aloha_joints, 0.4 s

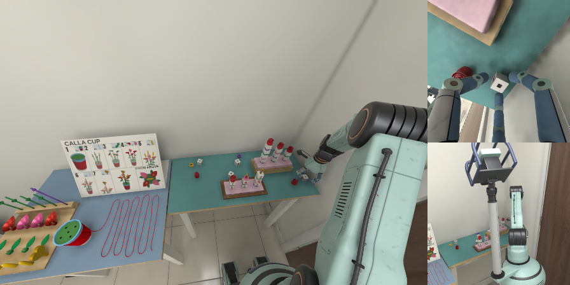R joints 40 43 93 9 38 45, 395 -354 831, 0 0 -100, -3 -100 0, 42, tips 0 -29 146, 25 15 147, -25 15 147. Torso joints 272. Base. Camera 53 199 1523, 69 -9 -72, -13 -99 0
[0.700, 0.753, 1.623, 0.153, 0.663, 0.786, 0.30, 0.000, -0.029, 0.146, 0.025, 0.015, 0.147, -0.025, 0.015, 0.147, 0.272, 0.000, 0.000, 0.000]

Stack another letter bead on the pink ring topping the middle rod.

[0.700, 0.766, 1.622, 0.157, 0.649, 0.782, 0.24, 0.000, -0.024, 0.146, 0.019, 0.012, 0.147, -0.020, 0.012, 0.147, 0.272, 0.000, 0.000, 0.000]
